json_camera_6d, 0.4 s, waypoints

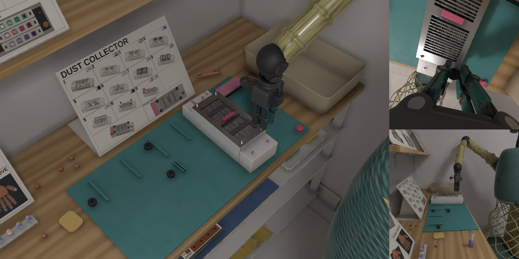R 208 -33 1332, 1 65 76, 70 -55 46, 21. Base. Camera 1124, 0 -65 -76
{"arm": {"position": [0.208, -0.033, 1.332], "rotation": [-0.714, -0.527, 0.462, 0.700, -0.546, 0.459], "gripper": 0.021}, "base": [0.000, 0.000, 0.000]}

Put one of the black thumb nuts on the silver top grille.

{"arm": {"position": [0.206, -0.028, 1.337], "rotation": [-0.780, -0.474, 0.408, 0.625, -0.593, 0.507], "gripper": 0.000}, "base": [0.000, 0.000, 0.000]}
